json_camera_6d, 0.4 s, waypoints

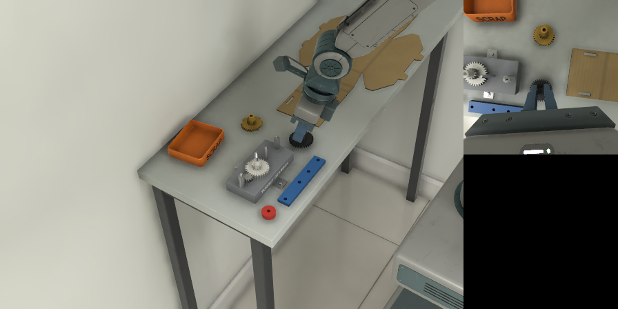R 142 -46 1343, -19 60 78, 41 -67 62, 13. Camera 961, -8 -70 -71
{"arm": {"position": [0.142, -0.046, 1.343], "rotation": [-0.892, -0.435, 0.122, 0.412, -0.671, 0.616], "gripper": 0.013}}

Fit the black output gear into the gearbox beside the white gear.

{"arm": {"position": [0.139, -0.059, 1.329], "rotation": [-0.892, -0.435, 0.122, 0.412, -0.672, 0.616], "gripper": 0.000}}
